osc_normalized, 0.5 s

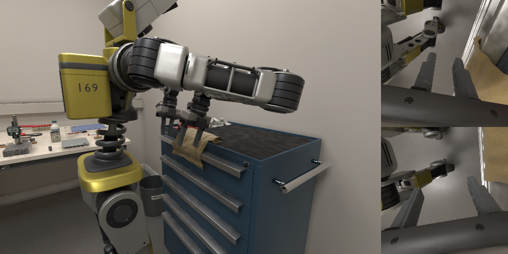R 249 -69 415, -24 17 -96, 97 6 -24, 66. L 258 131 413, -24 -17 -96, 97 -3 -23, 26. Base. Camera -117 -626 614, 55 81 -20, 83 -56 0

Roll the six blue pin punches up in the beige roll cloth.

[0.021, -0.053, 0.306, -0.022, -0.023, -0.014, -0.20, 0.004, 0.130, 0.325, -0.002, -0.018, 0.002, 0.53, 0.000, 0.000, 0.000]
